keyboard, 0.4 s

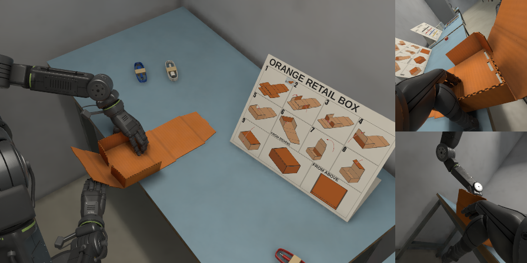R -301 1058 671, -14 76 63, -2 -64 77, 81, tips 13 -11 103, 18 89 104, 3 90 105, -10 90 102, -23 86 87. L -218 1062 867, -4 100 -6, -83 0 56, 81, tips 13 7 103, 17 -88 105, 3 -90 105, -10 -90 102, -24 -88 86. Base. Camera 1878, 0 75 66, 100 0 0

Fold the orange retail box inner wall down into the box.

R> d34 r28 w26 k6 q5 l5 little -1 1 -1 L> x12
